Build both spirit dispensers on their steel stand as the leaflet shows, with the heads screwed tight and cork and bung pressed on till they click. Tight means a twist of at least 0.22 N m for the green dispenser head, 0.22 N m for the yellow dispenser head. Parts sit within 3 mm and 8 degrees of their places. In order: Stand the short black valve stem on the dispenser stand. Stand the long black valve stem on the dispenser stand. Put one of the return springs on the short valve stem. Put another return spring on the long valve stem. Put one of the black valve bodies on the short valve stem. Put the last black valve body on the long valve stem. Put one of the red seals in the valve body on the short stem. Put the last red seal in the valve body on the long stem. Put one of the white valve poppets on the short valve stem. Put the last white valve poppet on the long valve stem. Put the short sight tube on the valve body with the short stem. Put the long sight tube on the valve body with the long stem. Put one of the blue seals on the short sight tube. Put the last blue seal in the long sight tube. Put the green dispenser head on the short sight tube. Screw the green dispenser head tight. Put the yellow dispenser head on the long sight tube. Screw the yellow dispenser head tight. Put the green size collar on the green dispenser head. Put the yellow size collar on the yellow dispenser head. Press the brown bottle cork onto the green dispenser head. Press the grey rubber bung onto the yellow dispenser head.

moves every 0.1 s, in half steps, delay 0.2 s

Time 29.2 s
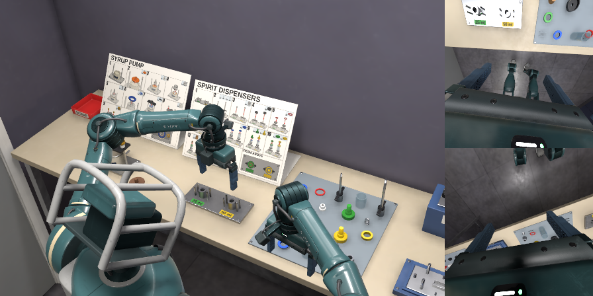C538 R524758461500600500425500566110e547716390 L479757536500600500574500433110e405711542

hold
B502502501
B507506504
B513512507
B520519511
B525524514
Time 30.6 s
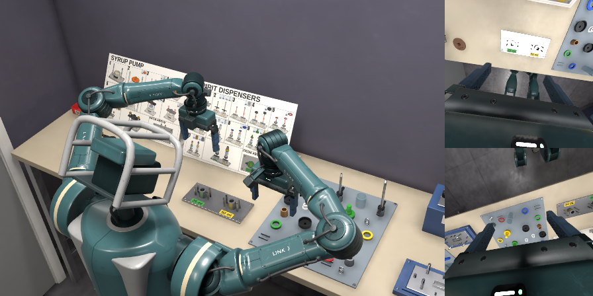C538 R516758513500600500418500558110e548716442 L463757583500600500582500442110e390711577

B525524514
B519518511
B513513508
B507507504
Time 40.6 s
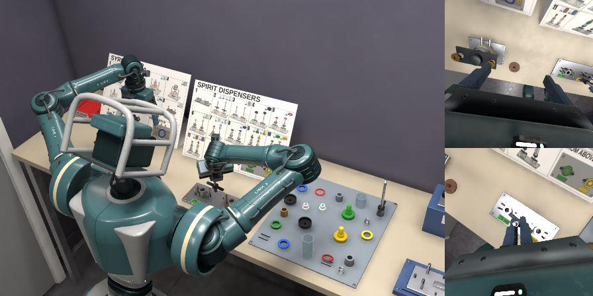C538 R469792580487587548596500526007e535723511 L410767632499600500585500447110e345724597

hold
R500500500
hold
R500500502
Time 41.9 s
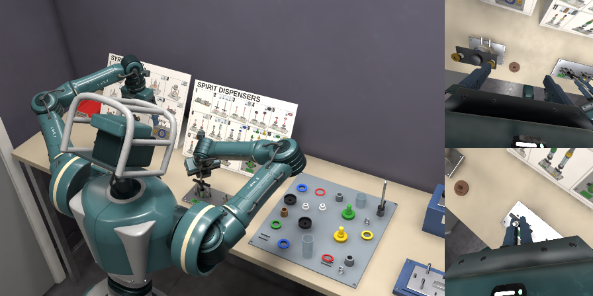C538 R459796589482586547594501534007e528727522 L410767632500600500585500447110e345724597

R500522500
R500512500
hold
hold
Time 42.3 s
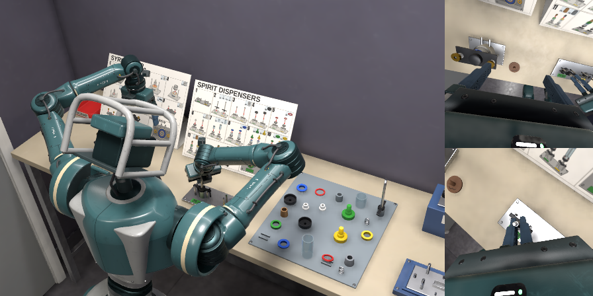C538 R459802589483586547594501534007e527729523 L410767632500600500585500447110e345724597

hold
R500502500500500500519
hold
hold
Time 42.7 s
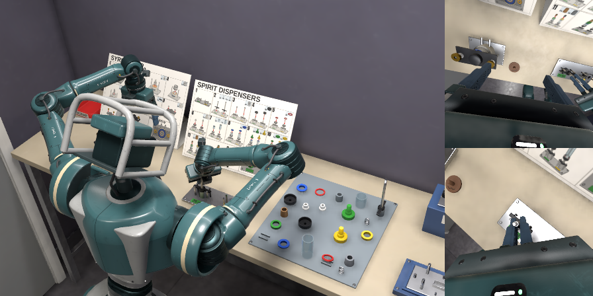C538 R459803589483586548594501534007e527730523 L410767632500600500585500447110e345724597

hold
hold
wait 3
R504484493
R507468483
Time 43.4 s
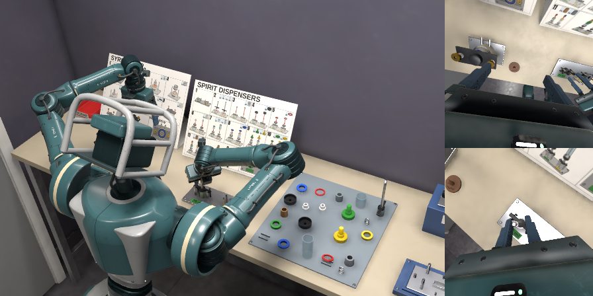C538 R459803589483586548594501534026e527730523 L410767632500600500585500447110e345724597

R523462466500504500500
R542466455500508500500 L500500500
R571480463500516500500e543482439
R597492474500526500503e544490433
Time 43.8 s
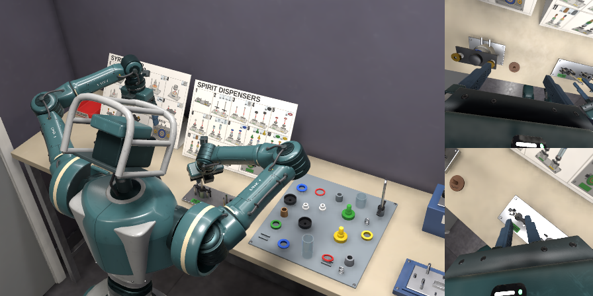C538 R463797584484586548595500532026e530726519 L410767632500600500585500447110e345724597

R608496481498530500500e542498431
R610498479498532500500e538506430
R612496481500532500500e535506427
R612496480500532500500e529504428
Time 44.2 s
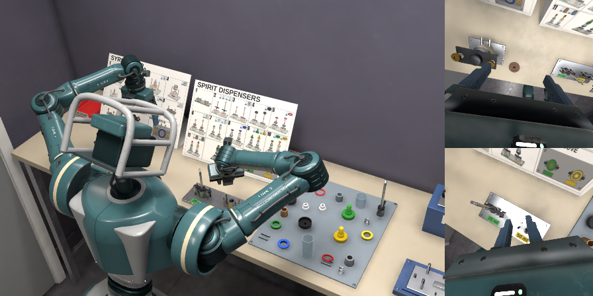C538 R484794578493586550599501513029e540724504 L410767632500600500585500447110e345724597

R610498479498530500500
R610498479498530498500
R612496480500532498500
R612496480500532500503e511508443
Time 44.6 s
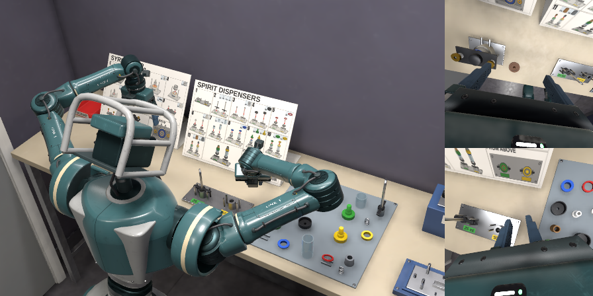C538 R509794573505586550599501489029e547726488 L410767632500600500585500447110e345724597

R612498480500532500500e508506451
R610496479498532500500e507510456
R610498479498532500500e505512462
R610496479500532498500e502508468
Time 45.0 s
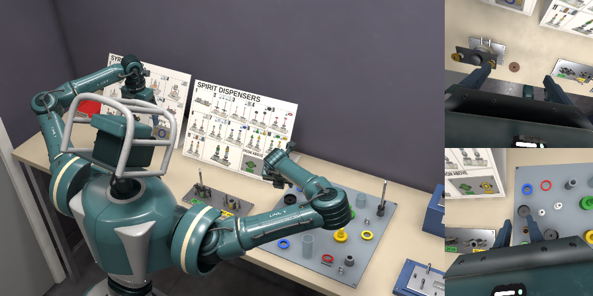C538 R533793569517586548594501466032e550728475 L410766632500600500585500447110e345724597

R611496477500532498500e501506474
R611496477500532500500
R612496480500530500500
R611498477498530498500
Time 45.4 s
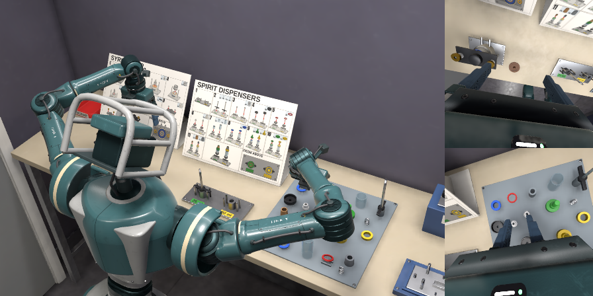C538 R558792564528587542583501444032e550731468 L410767632500600500585500447110e345724597

R611498477498532498500
R611496477500532498500e500498510
R607496476500530500500
R600494479500528500500
